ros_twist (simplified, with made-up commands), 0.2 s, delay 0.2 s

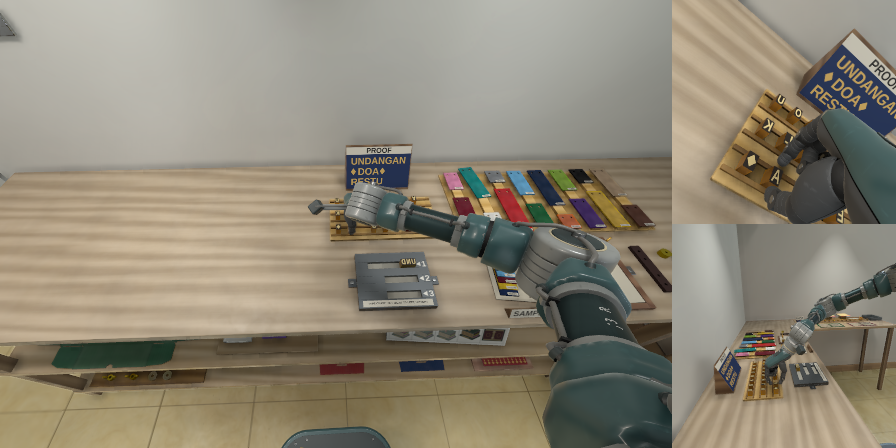R 613 -71 40, 0 1 -100, 100 -2 0, 13, tips 15 27 124, 15 66 126, 6 44 74, -10 40 66, -21 39 59. Base. Camera 130 -7 652, 62 -3 -78, -5 -100 0

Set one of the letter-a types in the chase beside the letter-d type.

twist: {linear: {x: 0.000, y: 0.003, z: -0.003}, angular: {x: 0.02, y: 0.00, z: 0.02}}
gripper: {position: 0.013}
thumb: {thumb_x: 0.000, thumb_y: 0.000, thumb_z: 0.000}
index: {index_x: 0.000, index_y: 0.000, index_z: 0.000}
middle: {middle_x: 0.000, middle_y: 0.000, middle_z: 0.000}
ring: {ring_x: 0.000, ring_y: 0.000, ring_z: 0.000}
little: {little_x: 0.000, little_y: 0.000, little_z: 0.000}
cmd_vel: {linear: {x: 0.000, y: 0.000}, angular: {z: 0.00}}
